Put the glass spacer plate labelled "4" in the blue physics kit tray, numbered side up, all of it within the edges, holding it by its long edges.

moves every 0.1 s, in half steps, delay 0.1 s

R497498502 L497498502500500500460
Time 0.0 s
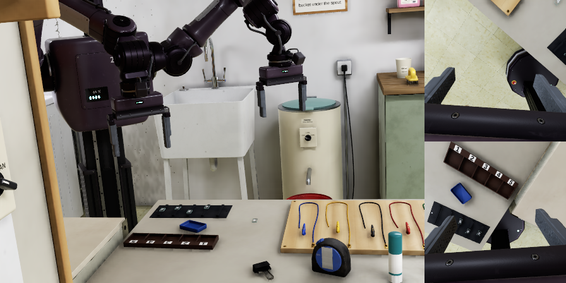C514 R455579568500600500407500464110e391482614 L544577632500600500407500464110e524490703

L494506499495502497460
L492520496485504494460
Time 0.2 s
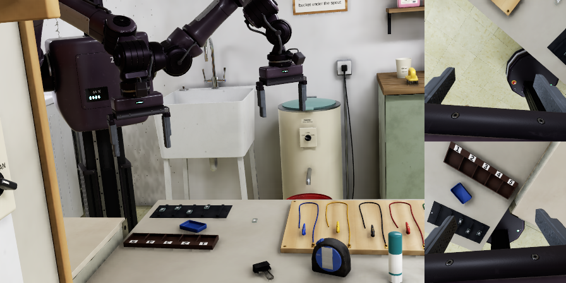C514 R455579568500600500407500464110e391482614 L544577631500600500407500464110e524490703

L489534493477508490500
L489542489473510488460
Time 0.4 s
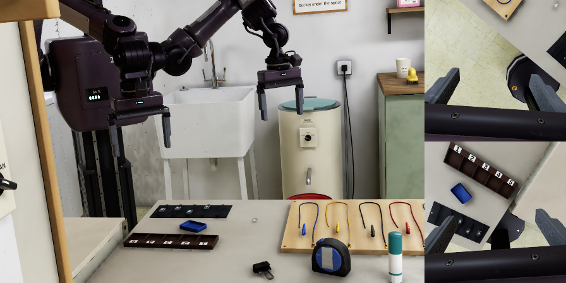C514 R455579568500600500407500464110e391482614 L543580631503600493406500466090e526492707

L485546487472510487460
R497500500 L482550484470512485460
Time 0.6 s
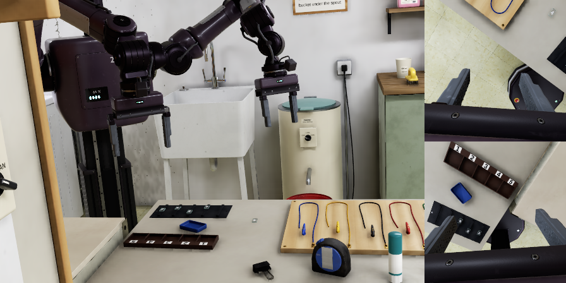C514 R455579568500600500407500464110e391482614 L542584630506599485405501469068e528498713

L478554479469512483470
L476558476472514484500e512546529
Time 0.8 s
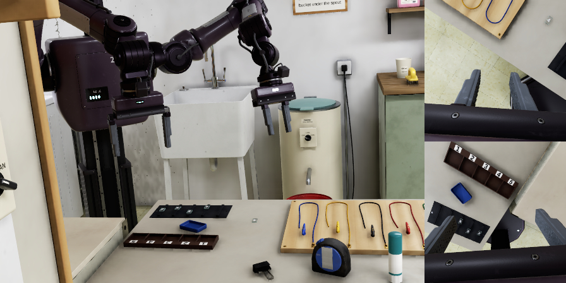C514 R455579568500600500407500464110e391482614 L541590628511596474404503473040e531505719

L471564469476516483500
L465572462482516484500
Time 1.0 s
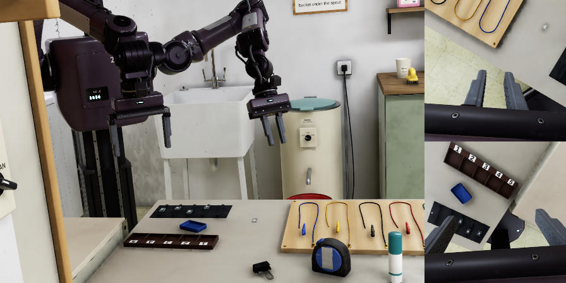C514 R455579568500600500407500464110e391482614 L538598624515591461403507479024e532511722

L468562462491514489500
L483538475498508494500e526596485
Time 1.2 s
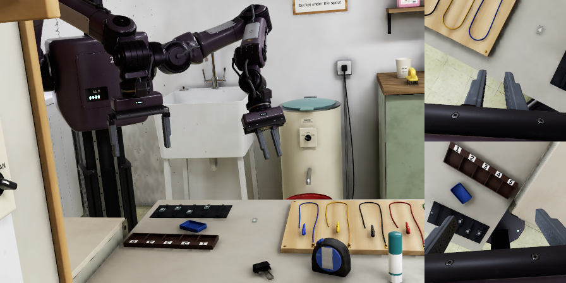C514 R455579568500600500407500464110e391482614 L534606619518587455402512484024e535517720

Re503504498 L496522488502502496500e514622499
L489516486503506498500e508642491
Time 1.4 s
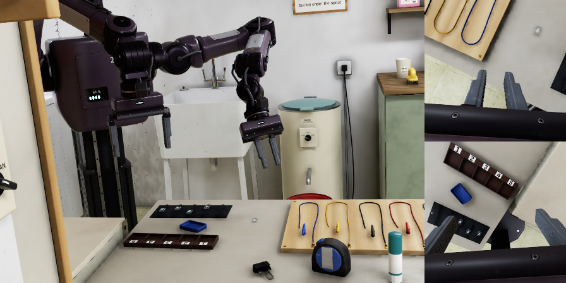C514 R455580567500600500407500464110e391482614 L533609617518587454402513486024e538527719

L482518484504508499500e502622476
L480516478503508498500e498592466
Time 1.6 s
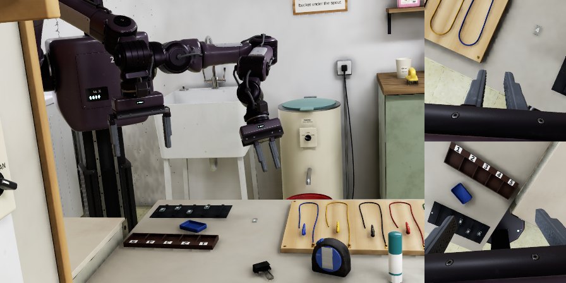C514 R455579568500600500407500464110e391482614 L532611615518587455402514488024e539541718

L483520478506506498500e498572461
L481526466512508499500e494582434
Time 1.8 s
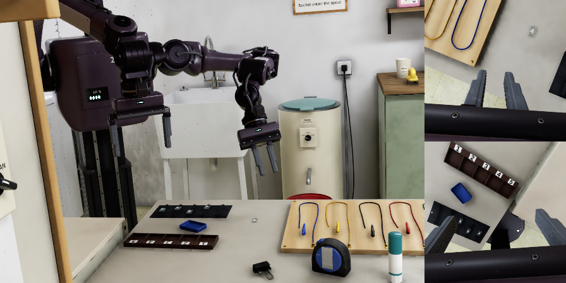C514 R455579568500600500407500464110e391482614 L530614612517588456401515491024e539551715

L475534451518512501500e491584401
L469534448522514503500e494548388
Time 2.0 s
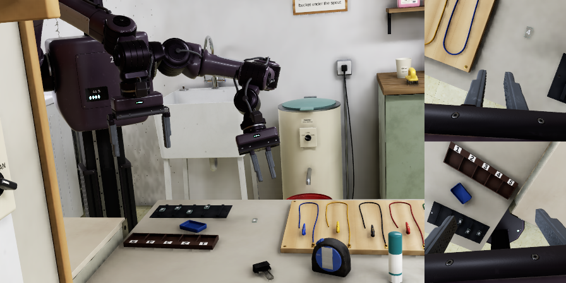C514 R455579568500600500407500464110e391482614 L528617608515590460401515496024e538559709

L473526453522512503500e503492396
L476520460522510503500e507462408
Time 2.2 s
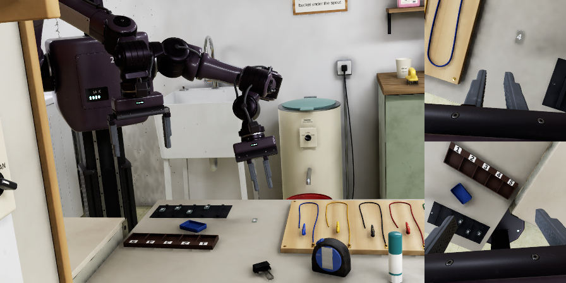C514 R455579567500600500407500464110e391482614 L525621602512594467401513503024e537565697

L478518462524510504500e502450405
L478520459526512507500e490446393
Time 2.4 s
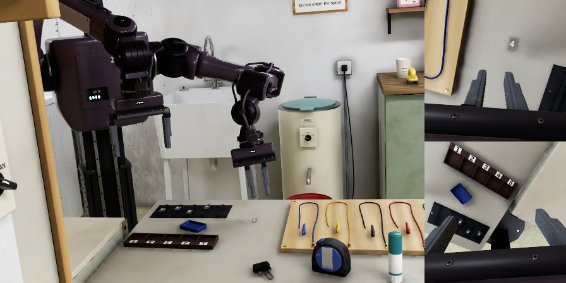C514 R455579567500600500407500464110e391482614 L523624597509596475401512508024e538561686

L480518458529512508500e478450390
L479514460527510509500e467454393
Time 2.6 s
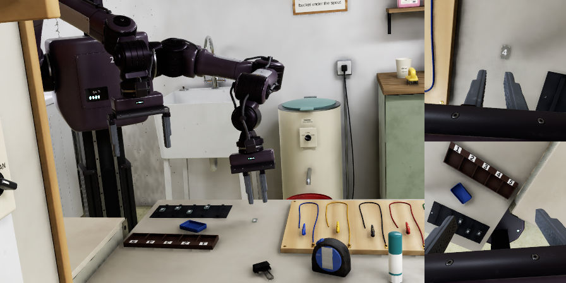C514 R455579568500600500407500464110e391482614 L521626594506598483401508512024e537555675

L484510470521508507500e467464416
L490504480514506505500e472478441
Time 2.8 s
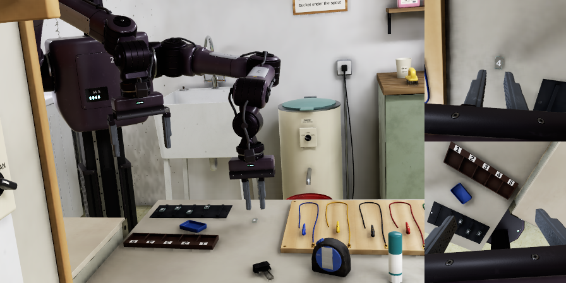C514 R455580567500600500407500464110e391482614 L519628588502600495402502517024e534550664

L492500493507504502500e483490468
L494498499e492496486
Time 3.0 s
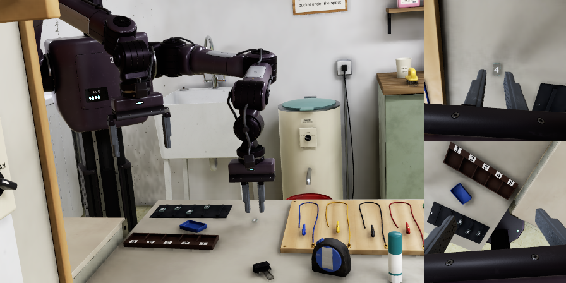C514 R455579567500600500407500464110e391482614 L518628586500600500402500519024e531547658

hold
L498498501
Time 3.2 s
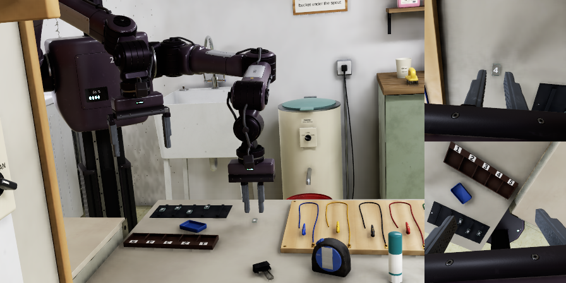C514 R455579568500600500407500464110e391482614 L518629586500600500402500520024e531546657

hold
hold
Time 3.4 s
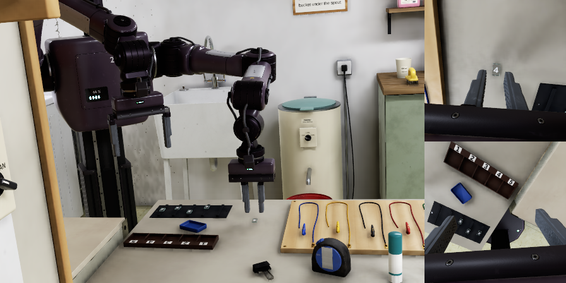C514 R455579568500600500407500464110e391482614 L518629586500600500402500520024e531546657

hold
L494496502
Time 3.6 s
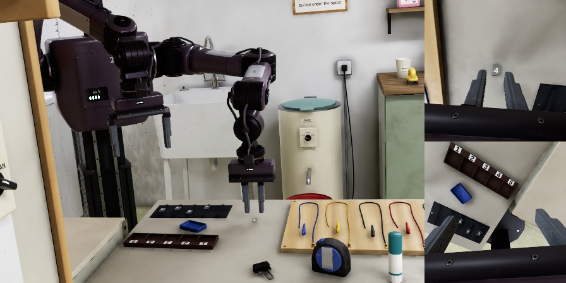C514 R455579568500600500407500464110e391482614 L518629586500600500402500520024e530546657

hold
hold
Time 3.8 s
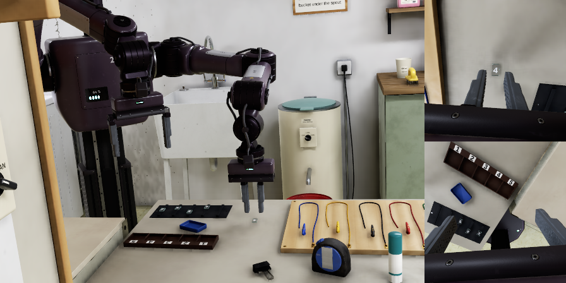C514 R455579568500600500407500464110e391482614 L517628586500600500402500520024e531546657

L497500502
L497514502e495498491
L498526501e494496489
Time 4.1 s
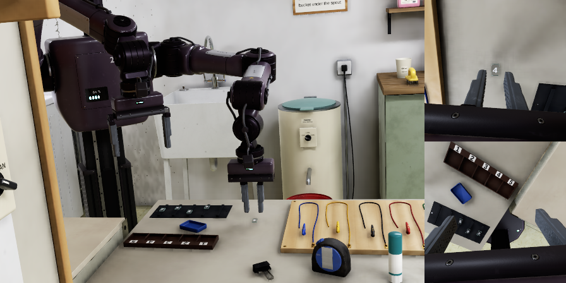C514 R455579568500600500407500464110e391482614 L517629586500600500402500520024e530546657

L497524500e493496488
L497516502e494498489
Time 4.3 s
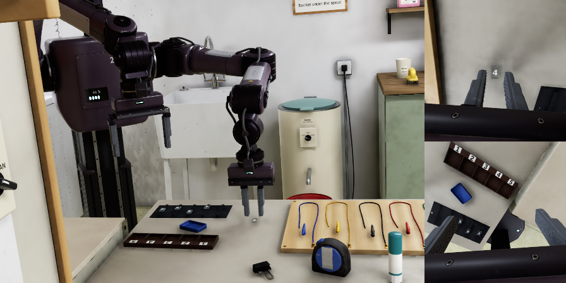C514 R455579568500600500407500464110e391482614 L517632586500600500402500520024e530546656

L497510502e495496491
L497506502e495496491
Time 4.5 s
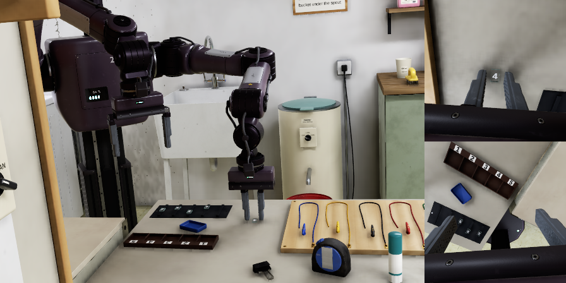C514 R455579568500600500407500464110e391482614 L517633586500600500402500520024e530545656

hold
hold
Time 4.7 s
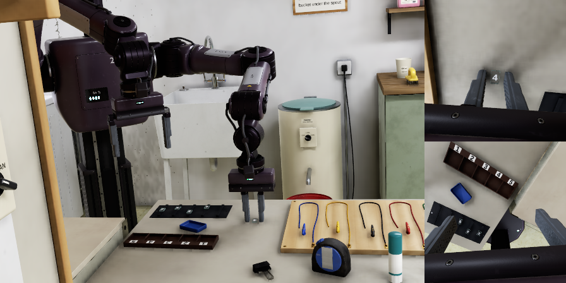C514 R455580568500600500407500464110e391482614 L517635586500600500402500520024e530545656

hold
hold
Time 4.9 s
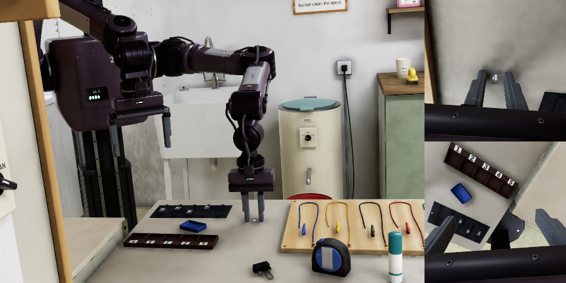C514 R455579568500600500407500464110e391482614 L517635586500600500402500520024e530544656

L498498501500498500495
hold
hold
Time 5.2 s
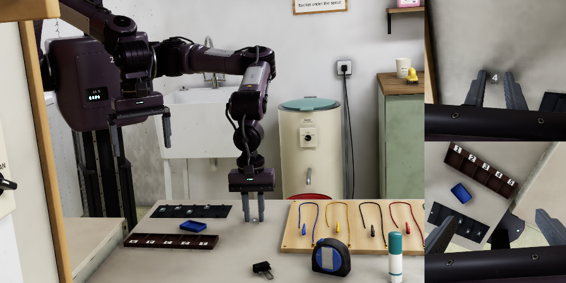C514 R455579568500600500407500464110e391482614 L517635586500600500402500520024e530545656

hold
hold
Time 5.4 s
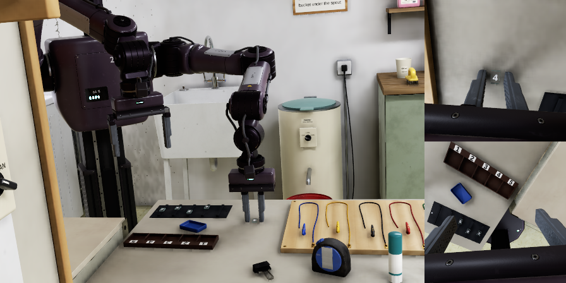C514 R455579568500600500407500464110e391482614 L517635586500600500402500519024e530545656

L496498501500500500495
hold
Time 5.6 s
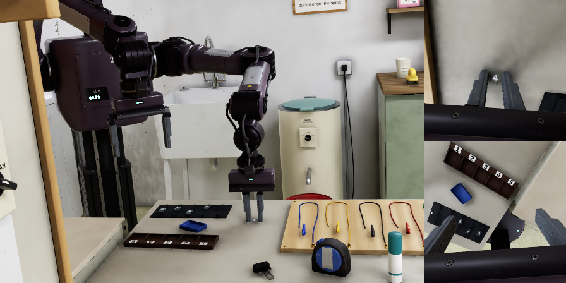C514 R455579568500600500407500464110e391482614 L517635586500600500402500519019e530545656

L498498501500500500496
L498498501
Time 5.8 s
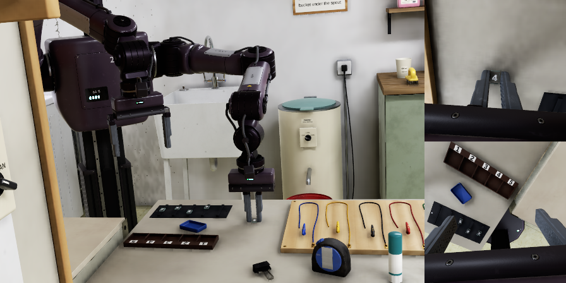C514 R455579568500600500407500464110e391482614 L517635586500600500402500519014e530545655

L498498501500500500497
hold
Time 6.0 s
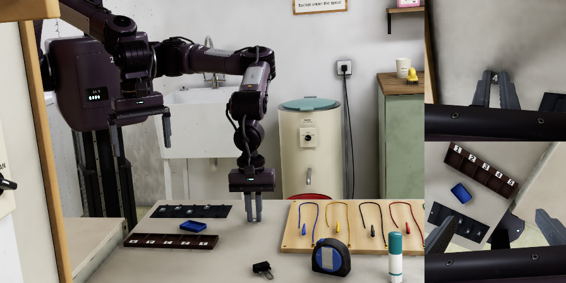C514 R455579568500600500407500464110e391482614 L517635586500600500402500519011e530545655

hold
L497498502499500498497
hold
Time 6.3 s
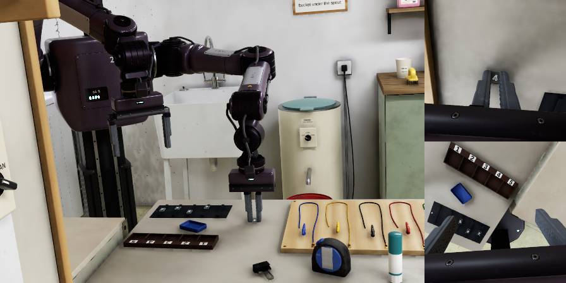C514 R455579568500600500407500464110e391482614 L517635586500600500402500519011e530545655

hold
L497490502
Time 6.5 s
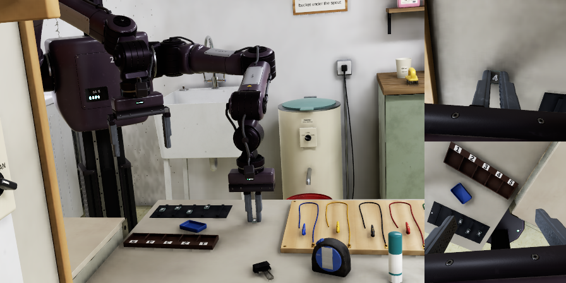C514 R455579568500600500407500464110e391482614 L517635586500600500402500519011e530545656

L496480501500502500500e497480492
L487468500500508500500e496470488
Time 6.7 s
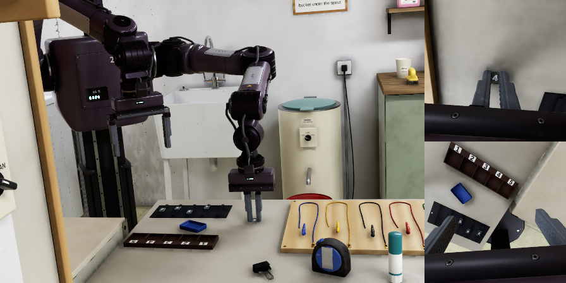C514 R455579568500600500407500464110e391482614 L517634586500600500402500519011e530544656

L473462498500514500500e493466485
Re506504495 L452464497500520500500e486462478
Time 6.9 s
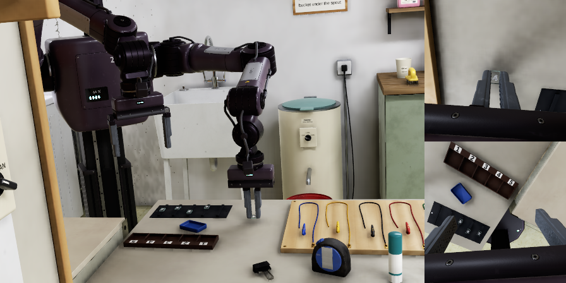C514 R455579568500600500407500464110e391482614 L517631586500600500402500521011e530541655

L431470493500524500500e477456470
Re504508499 L415478493502526499500e468458462
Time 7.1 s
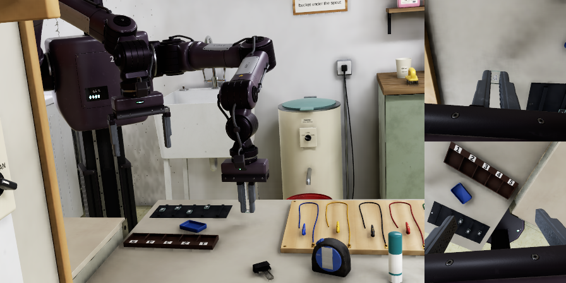C514 R455579568500600500407500464110e391482614 L512627585500600499404500529011e529536654

L409484490502530499500e460460455
L409492490500530500500e458466456
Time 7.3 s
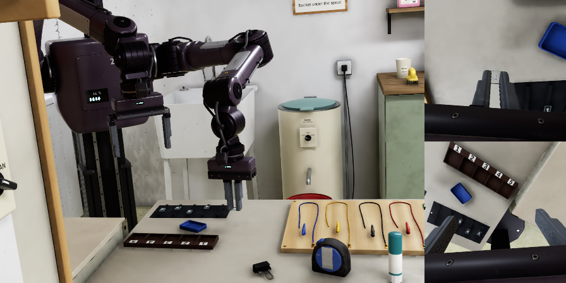C514 R455580568500600500407500464110e390482615 L506626585500600500407500536011e526532650

L415500493500528500500
L427504494500524500500
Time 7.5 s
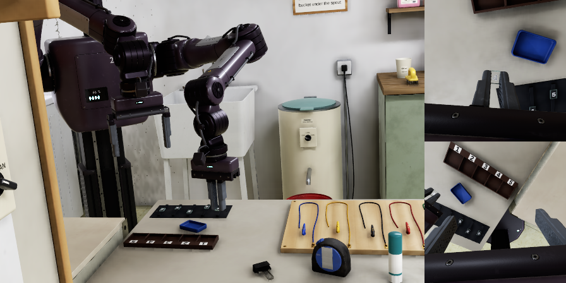C514 R455579568500600500407500464110e391482614 L493624583500600500413500549011e522527646

L441510496501518502500
L459510496501512502500
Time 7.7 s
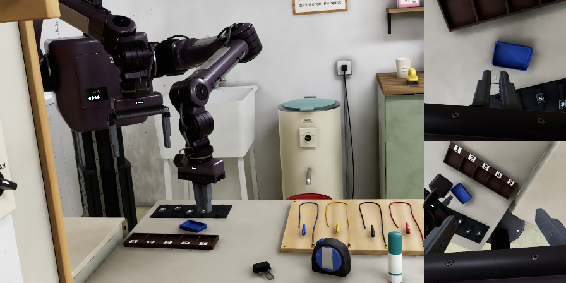C514 R455579568500600500407500464110e391482614 L485625582501600500418500557011e518527642

L478506497498508501500
L488502501
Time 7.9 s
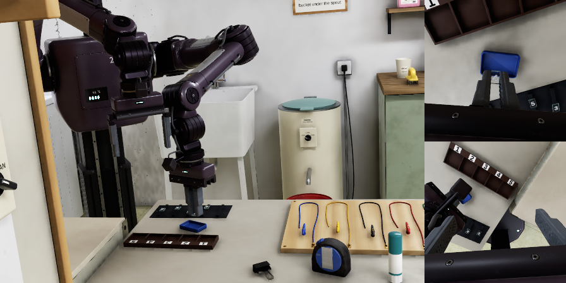C514 R455579568500600500407500464110e391482614 L480626582500600501421500561011e516528640

L497500502
hold
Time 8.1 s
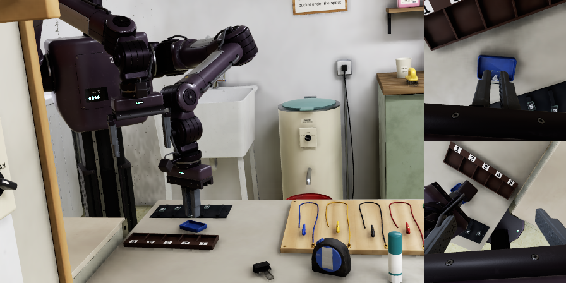C514 R455579568500600500407500464110e391482614 L479626581500600500422500562011e515529640

hold
hold
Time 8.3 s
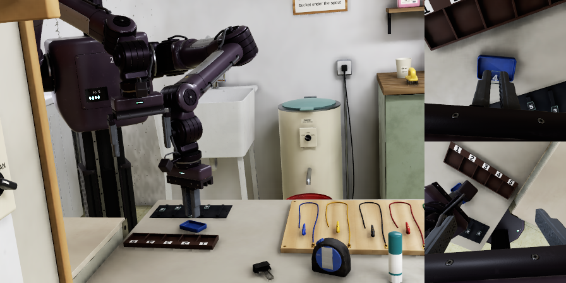C514 R455579568500600500407500464110e391482614 L479626581500600500422500562011e516529640

hold
Le491486495
L497498502e480466490
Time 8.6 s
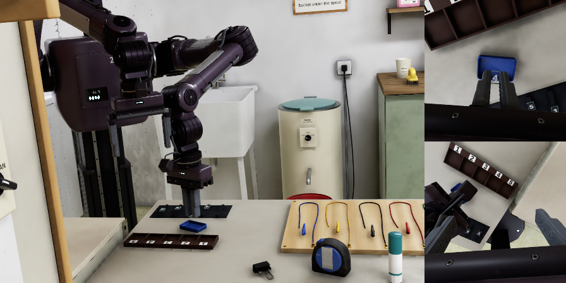C514 R455579568500600500407500464110e391482614 L479627581500600500422500562011e516529640

Le474456490
L497498502e471456489
